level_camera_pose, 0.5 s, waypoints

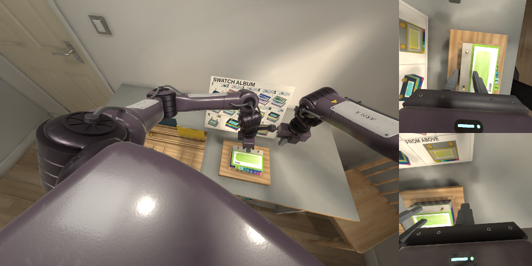R 381 599 314, 0 100 0, 98 0 -21, 0. L 237 633 313, 26 96 -6, -20 -1 -98, 34. Base. Head 39 58. Camera 752, 0 85 52, 100 0 0
R595650328500600500598500479000 L559658328526596494480499402034 B500500500 E500500

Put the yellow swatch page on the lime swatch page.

R595650329501600500598500479000 L511649338525597494480499402031
